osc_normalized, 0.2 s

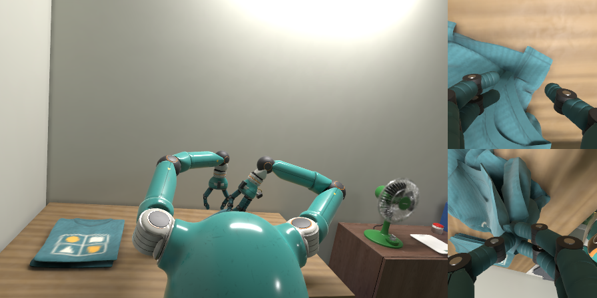R 365 -70 217, -1 48 -88, -94 -30 -16, 0, tips 0 -15 144, 12 -1 145, -12 0 145. L 566 -48 154, -1 0 -100, -11 -99 0, 50, tips 0 34 145, 12 -33 147, -12 -33 146. Base. Camera -677 250 669, 96 -23 -18, -21 -97 14

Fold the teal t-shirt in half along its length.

[-0.019, -0.017, 0.002, 0.000, 0.000, 0.000, 1.00, 0.000, 0.000, 0.000, 0.000, 0.000, 0.000, 0.000, 0.000, 0.000, -0.043, -0.124, -0.093, 0.004, 0.003, -0.111, 0.21, 0.000, 0.000, 0.000, 0.000, 0.000, 0.000, 0.000, 0.000, 0.000, 0.000, 0.000, 0.000]
